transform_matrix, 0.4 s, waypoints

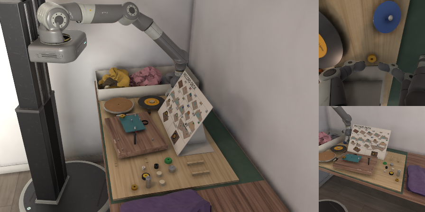R 673 251 47, 3 -14 -99, 98 18 0, 31, tips 0 -29 158, 30 124 157, 0 26 160, -30 125 157. Base. Camera 602 -1379 959, -3 87 -50, 100 5 3
matrix: -0.176 0.984 0.028 0.673 0.973 0.179 -0.144 0.251 -0.147 0.002 -0.989 0.047; gripper: 0.031; thumb: 0.000 -0.029 0.158; index: 0.030 0.124 0.157; middle: 0.000 0.026 0.160; ring: -0.030 0.125 0.157
base: 0.000 0.000 0.000

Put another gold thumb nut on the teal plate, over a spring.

matrix: -0.177 0.984 0.028 0.672 0.973 0.179 -0.145 0.249 -0.147 0.002 -0.989 0.016; index: 0.030 0.124 0.158; ring: -0.030 0.124 0.158
